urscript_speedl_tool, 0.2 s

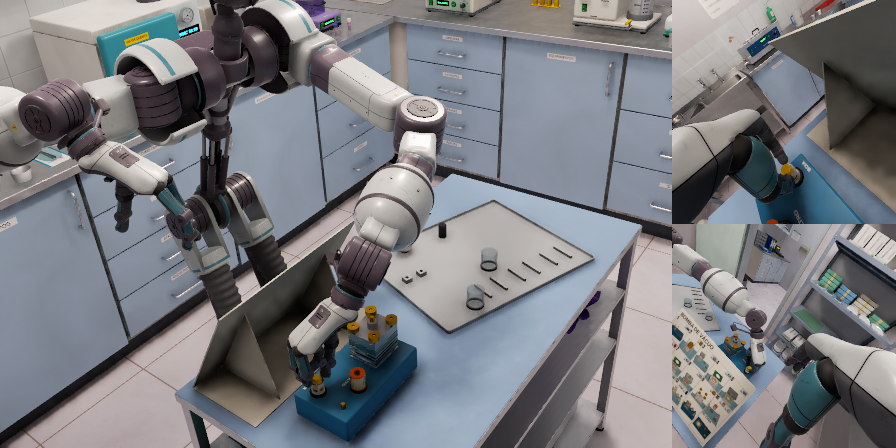R -363 611 1003, 0 100 1, 93 0 -37, 119, tips 21 -14 152, 30 130 154, 6 130 155. L -121 962 992, -2 100 -1, 80 2 60, 9, tips 21 -38 153, 23 -78 155, 9 -55 81. Base. Camera 1075, -5 53 85, 100 8 0

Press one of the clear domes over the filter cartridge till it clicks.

speedl(in_tool([0.000, 0.000, 0.000, 0.00, 0.00, 0.00]), a=5) # right
rq_move(0) # right
set_thumb([0.000, 0.000, 0.000]) # right
set_index([0.000, 0.000, 0.000]) # right
set_middle([0.000, 0.000, 0.000]) # right
speedl(in_tool([0.000, -0.001, -0.060, 0.00, 0.00, 0.00]), a=5) # left
rq_move(205) # left
set_thumb([-0.001, 0.037, 0.000]) # left
set_index([-0.006, -0.032, -0.005]) # left
set_middle([0.000, -0.005, 0.021]) # left
set_base([0.000, 0.000, 0.00])
